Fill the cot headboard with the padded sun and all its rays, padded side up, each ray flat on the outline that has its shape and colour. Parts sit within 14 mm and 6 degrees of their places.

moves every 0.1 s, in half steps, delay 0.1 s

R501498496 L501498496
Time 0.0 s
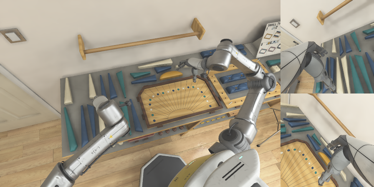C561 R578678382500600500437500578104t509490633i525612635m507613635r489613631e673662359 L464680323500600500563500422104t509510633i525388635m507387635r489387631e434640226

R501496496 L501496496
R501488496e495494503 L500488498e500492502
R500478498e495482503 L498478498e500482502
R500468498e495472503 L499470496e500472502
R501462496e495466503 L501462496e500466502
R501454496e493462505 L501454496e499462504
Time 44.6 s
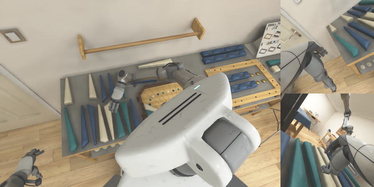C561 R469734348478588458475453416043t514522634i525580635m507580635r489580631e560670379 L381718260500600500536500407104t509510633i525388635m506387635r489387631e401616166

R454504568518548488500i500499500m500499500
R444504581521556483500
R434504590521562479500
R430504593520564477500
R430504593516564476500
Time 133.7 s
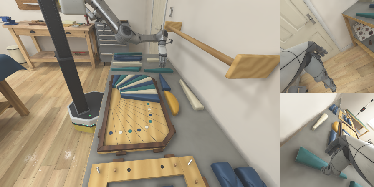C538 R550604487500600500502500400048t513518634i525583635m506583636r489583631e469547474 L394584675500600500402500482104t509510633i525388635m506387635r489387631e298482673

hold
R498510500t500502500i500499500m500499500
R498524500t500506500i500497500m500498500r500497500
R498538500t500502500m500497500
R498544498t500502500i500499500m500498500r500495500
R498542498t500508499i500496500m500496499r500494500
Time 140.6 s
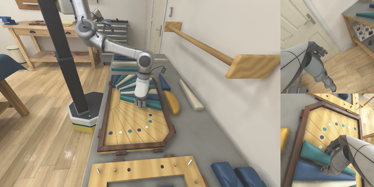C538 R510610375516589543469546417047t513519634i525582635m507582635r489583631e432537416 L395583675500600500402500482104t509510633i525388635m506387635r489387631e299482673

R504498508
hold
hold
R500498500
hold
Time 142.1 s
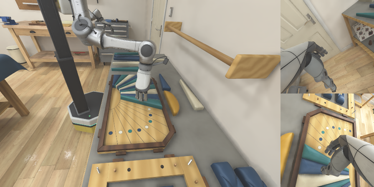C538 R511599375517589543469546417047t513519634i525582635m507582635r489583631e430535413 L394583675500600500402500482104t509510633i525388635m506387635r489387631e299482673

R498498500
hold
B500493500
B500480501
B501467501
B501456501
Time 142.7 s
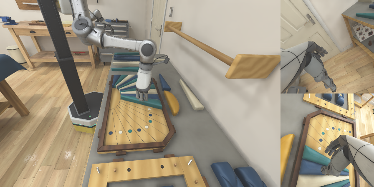C538 R512598374517589543469546417047t513519634i525582635m507582635r489583631e432535410 L396584673501600499402501482104t509510633i525388635m506387635r489387631e301482670

B502447502
B502442502
B501442502
B501446502
B501452502
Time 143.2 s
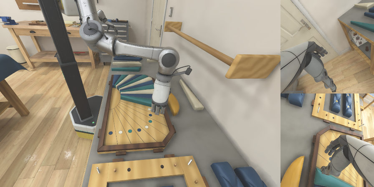C538 R531600351516589544469546417047t513519634i525582635m507582635r489583631e449535389 L413583650500600500402500481104t509510633i525388635m506387635r489387631e316482648

B501462501
B501474501
B501488500
hold
hold
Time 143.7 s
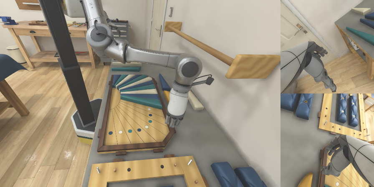C538 R542600338516588544469547417047t513519634i525582635m507582635r489583631e460535375 L423583636500600500402500481104t509510633i525388635m506387635r489387631e326482633

hold
hold
hold
R494502512500492500500 L500498498
R487498532498480500500
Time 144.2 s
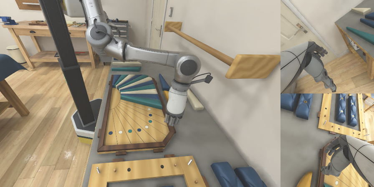C538 R542599338516589544470546417047t513519634i525582635m507582635r489583631e460535375 L422583637500600500402500481104t509510633i525388635m506387635r489387631e326482634

R478496557496466500500
R471496579494454500500
R463502601492440500500
R460502617492430500500e428508490
R456502627494426498500e432500488
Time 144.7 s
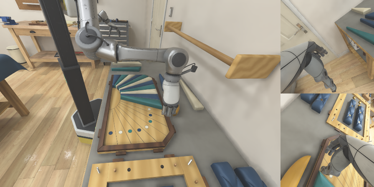C538 R535600355500591541500541409047t513519634i525582635m507582635r489583631e447539375 L422584637500600500402500481104t509510633i525388635m506387635r489387631e326482634

R454504632494422498500
R452504634494422496500
R450504636494422494500
R452502634496422494500
R452502634498422494500e478486489
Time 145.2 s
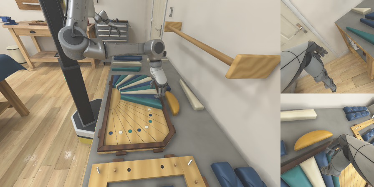C538 R523601389479595524561532428047t513519634i525582635m507582635r489583631e431539373 L422584637500600500402500481104t509510633i525388635m506387635r489387631e326482634

R450504634498422492500e486486488
R448504634500422492500
R448504632502422492500
R448504632502422492500
R448504632504422490500
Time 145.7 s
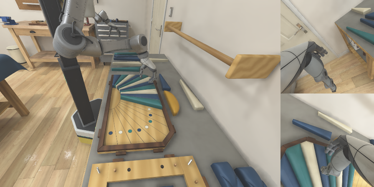C538 R510601424476597503596524485047t513519634i525582635m507582635r489583631e428537371 L422584637500600500402500481104t509510633i525388635m506387635r489387631e326482634

R448502632506422490500
R448502630506422492500e552504506
R448504628508422492500
R450504628510420494500
R448504630510422496500
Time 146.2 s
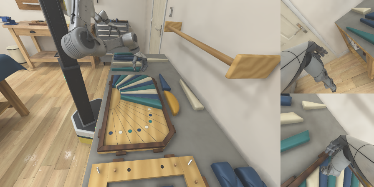C538 R497602459488599491584515553047t513519634i525582635m507582635r489583631e439539374 L422584637500600500402500481104t509510633i525388635m506387635r489387631e326482634

R448502628510422496500
R450502628512422496500
R452502624512422498500
R454504618512426500500
R459502603512436502500
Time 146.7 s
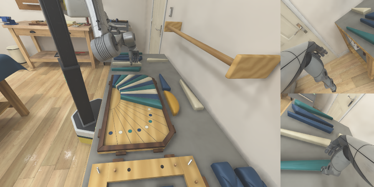C538 R484603493499600493528507596047t513519634i525582635m507582635r489583631e463545386 L422584637500600500402500481104t509510633i525388635m506387635r489387631e326482634

R467502587510446502500
R476500563506460502500
R483500541504472502500
R491498520504486502500
hold
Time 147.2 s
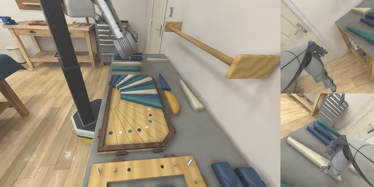C538 R476604514501600499484501599047t513519634i525582635m507582635r489583631e482546403 L422584637500600500402500481104t509510633i525388635m506387635r489387631e326482633

hold
hold
hold
hold
R502500496
hold
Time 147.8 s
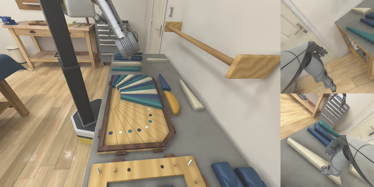C538 R476604515500600500483500599047t513519634i525582635m507582635r489583631e483546404 L422584637500600500402500481104t509510633i525388635m506387635r489387631e326482633

hold
hold
R498512500500498502500t500502500i500499500r500499500
R494524504t500507500i500497500m500498500r500496500
R494536504t500503500m500497500r500497500
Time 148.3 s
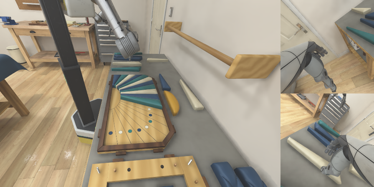C538 R476605515500600500482500598047t513519634i525582635m507582635r489583631e483546404 L422584637500600500402500481104t509510633i525388635m506387635r489387631e326482633

R496544502t500502500i500499500m500499500r500495500
R496542498t500507499i500496500m500497500r500495500
R498532498t500501500i500498500r500497500
R500518498t500503500i500496500m500495500r500496500
R500508498t499496501i500496500m500495500r500495500
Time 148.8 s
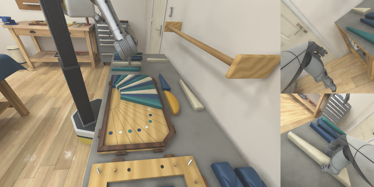C538 R475615516499600500482500598035t515527633i525577635m507579635r489576631e480550406 L422584637500600500402500481104t509510633i525388635m506387635r489387631e326482633

Rm500495500r500495500
Ri500496500m500495500r500500499
Ri500496500m500495500r500502500
Ri500496500m500495500
Ri500495500m500501500
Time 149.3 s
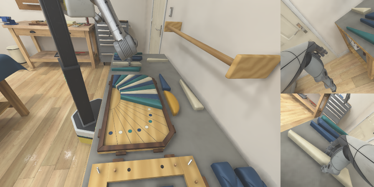C538 R475616516499600500482500598034t514522634i525572635m507572635r489574631e480550406 L422584637500600500402500481104t509510633i525388635m506387635r489387631e326482633

Rt501509498i500498499m500499499r500499500
R500498496t502516497i499496499m500497499r500498499
R500484496t502523495i499492497m500494498r500497499
R500466496t502520496i499490497
R502446492t501519496i499488497m499492497
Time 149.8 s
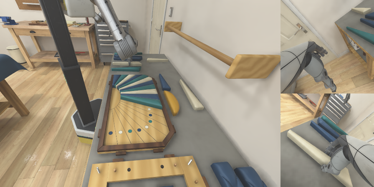C538 R475615516499600500482500598030t514525634i525572635m507572636r489573631e480550406 L422584637500600500402500481104t509510633i525388635m506387635r489387631e326482633

R503436480502502500500t501518496
R512448440504506500500t501519495
R519470399508510502500t501519495
R524486373510510500500t501519495
R526494365512512500500t501519495
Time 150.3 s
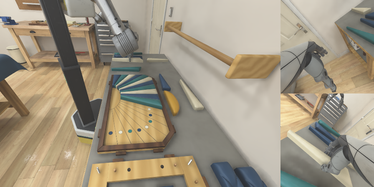C538 R478603505499600503486497599030t514525634i525571636m506571636r489572631e480539392 L422584637500600500402500481104t509510633i525388635m506387635r489387631e326482633

R528498363510512500500t501519495
R528498363510512500500t501519495
R526498365510512500500t501519495m500492497
R526498365510512498500t501519495
R526498365510512498500t501519495
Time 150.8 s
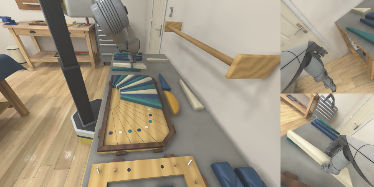C538 R485601470500599514497486599030t514525634i525571636m506571635r489572631e471509366 L422584637500600500402500481104t509510633i525388635m506387635r489387631e326482634

R526500361510512498500t501519496
R526500361510512496500t501519496
R526502363510514496500t501519496
R526502363510514498500t501519495
R526502363510512498500t500519495e502460498
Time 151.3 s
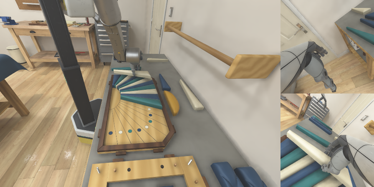C538 R492600435505597523507476597030t514525634i525571635m506571635r489572631e466486357 L422584637500600500402500481104t509510633i525388635m506387635r489387631e326482634

R528502365510512496500t500519495i499490497e502474500
R528502363510514496500t500519495
R526502363510514496500t500519495
R524502363508512496500t500519496
R522502367508512494500t500519496
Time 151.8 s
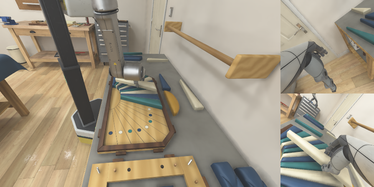C538 R499600400510594532517466592030t514525634i525571635m506571635r489572631e465480357 L422584637500600500402500481104t509510633i525388635m506387635r489387631e326482634

R522502375508512494500t500519496
R519504391508510496500t500520495
R515502409506508498500t500520495
R510502434504508498500t500520495
R507500456t500520495
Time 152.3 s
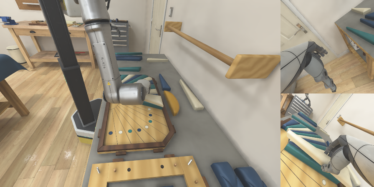C538 R505600370516591539524458588030t514525634i525571635m506571635r489572631e460493356 L422583637500600500402500481104t509510633i525388635m506387635r489387631e326482634

R501500476t500519495
Rt500519495
Rt500519495
Rt500519495
Rt500519495
Rt500519495
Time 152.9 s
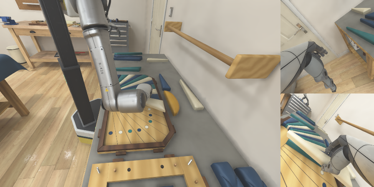C538 R506601364518590539526458587030t514525634i525571635m506571635r489572631e459497357 L422584637500600500402500481104t509510633i525388635m506387635r489387631e326482634

Rt500519495
R498496500t499519495
Rt499519496
Rt499519496
Rt499519495
Rt499520495m500493498
R496506502502500498500t499520495
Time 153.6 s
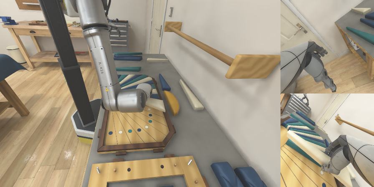C538 R506600365518590539526458587030t514525634i525571635m506571635r489572631e459497357 L422584637500600500402500481104t509510633i525388635m506387635r489387631e326482634

R496520504504500498500t499519495
R496532504504500498500t499517496i499491497
R498538502t499515497i499492498m500494498
R498536502t498514497i499493498
R502528500t498513497m500495498
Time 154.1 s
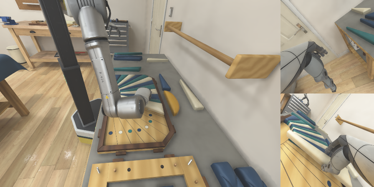C538 R506608365519589541525455586030t514525634i525571635m507571636r489572631e458506359 L422583637500600500402500481104t509510633i525388635m506387635r489387631e326482634

R502518500t499507499i499496499m500497499
R502512500t500501500i500499500m499500500
R500506500t500499500i500501500m500501500r500501500
hold
R498498498i500501500m500501500r500502500
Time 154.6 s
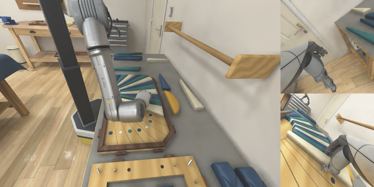C538 R507612365519589541525455586033t514523635i525572636m507572636r489572631e458513362 L422584637500600500402500481104t509510633i525388635m506387635r489387631e326482634

R496498496502500498500t500499500i500501500m500501500r500502500
R496496496t499495500i500505500m500505500r500505500
R498494498504500498500t499493500i500508500m500509500r500507500
R500494500t499495500
R502494504502502498500t500500499i500504500r500504500
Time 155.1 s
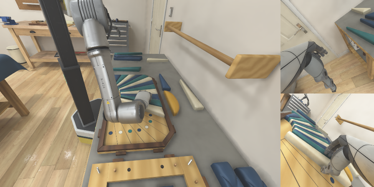C538 R507611365520588542525453585045t513518634i525578636m507579636r489579631e457514362 L422584637500600500402500481104t509510633i525388635m506387635r489387631e326482634

R504494506t500502500
R506496508502500500500t500503500
R506496508m500499499
R506498508
R504498504
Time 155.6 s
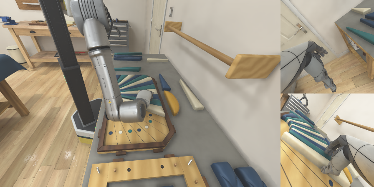C538 R509610367521588543525452584045t513520634i525581636m507581635r489582631e458514362 L422584637500600500402500481104t509510633i525388635m506387635r489387631e326482634

hold
hold
hold
R498482500
R496466502
R489452520498498500500
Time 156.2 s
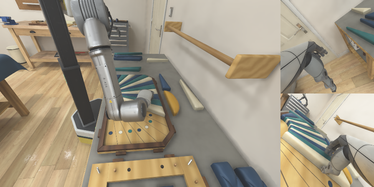C538 R509609367521588543525452584045t514520634i525581636m507581635r489582631e458512361 L422584637500600500402500481104t509510633i525388635m506387635r489387631e326482634

R484452549496498500500e513396474
R477464587494496502500e517396481
R470482617494494504500e518418491
R466492633492492504500e512442496
R464498637492492504500e510458500
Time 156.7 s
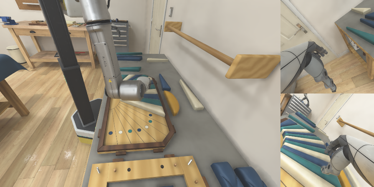C538 R505600384518590540523457587045t514520634i525581636m507581635r489582631e461488356 L422584637500600500402500481104t509510633i525388635m506387635r489387631e326482634

R464500637492492504500
R464500637492492504500
R466498637492492502500
R466498639492492502500
R466500637492494502500
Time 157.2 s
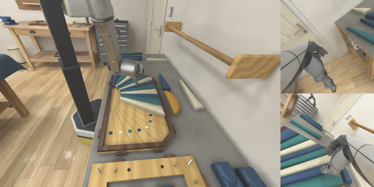C538 R496601420512594533519466592045t514520634i525581636m507581635r489582631e461484356 L422584637500600500402500481104t509510633i525388635m506387635r489387631e326482634

R466500637492494504500
R466500637492492504500
R466500639492492502500
R468500637490494502500
R468500637490494502500
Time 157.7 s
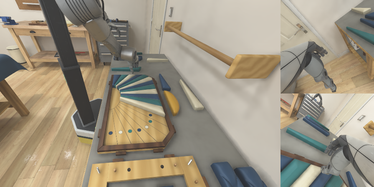C538 R487602457508597525513474596045t514520634i525581636m507581635r489582631e452507358 L422584637500600500402500481104t509510633i525388635m506387635r489387631e326482634

R468500639492492502500
R468500637492492502500
R466500637492494504500e505626606
R466502635492494502500e508618620
R466502635492492502500e516604632
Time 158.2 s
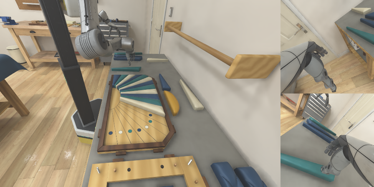C538 R479603493504599516508484598045t514520634i525581636m507581635r489582631e449543379 L422584637500600500402500481104t509510633i525388635m506387635r489387631e326482634

R466500635490492502500e522588639
R466500635490494502500
R468500635492494502500
R468500633492492502500
R468500627492492500500
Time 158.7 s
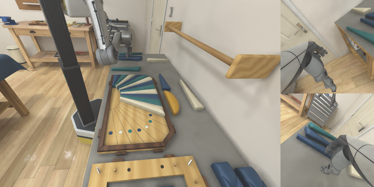C538 R470604530501600507502493600045t514520634i525581636m507581635r489582631e454566417 L422584637500600500402500481104t509510633i525388635m506387635r489387631e326482634

R472500611494494500500
R477500591496496500500
R482498565496496502500
R487498542e516496550
R495498518e515496524
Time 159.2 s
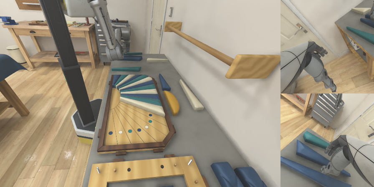C538 R463604558500600500496500600045t514520634i525581636m507581635r489582631e458570448 L422584637500600500402500481104t509510633i525388635m506387635r489387631e326482634

R500498504e508498508
hold
hold
hold
hold
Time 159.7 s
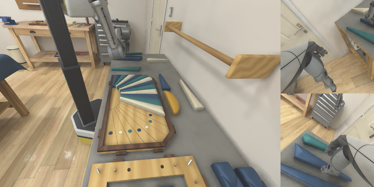C538 R463604561500600500496500600045t514520634i525581636m507581635r489582631e460569450 L422584637500600500402500481104t509510633i525388635m506387635r489387631e326482633

hold
R502500496
hold
R500498496
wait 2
R500510498t500501500i500499500m500499501r500499501
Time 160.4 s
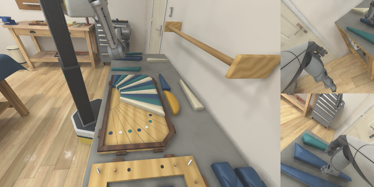C538 R463604560500600500496500600045t514520634i525581636m507581635r489582631e460569450 L422584637500600500402500481104t509510633i525388635m506387635r489387631e326482634

R502524498t500502500i500498500
R502536498m499500500r500496500
R502542498t501507499i500496499m500498499r500493500
R500538498t500502500i500498500m500498500r500498500
R500532496t501504500i500496500m500495500r500497500
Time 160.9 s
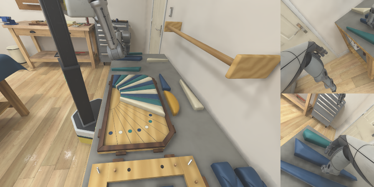C538 R464613560500600500496500600038t514525634i525577635m506579635r489576631e459570449 L422584637500600500402500481104t509510633i525388635m506387635r489387631e326482634

R500520496t500503500i500496500m500495500r500496500
Rt501504500i500495500m500495500r500494500
R500500498t501504500i500495500m500495500r500495500
Rt500499500i500498500m500495500r500500499
Rt500501500m500499500r500499499
Rt501509498i499496499m500499499r500498499
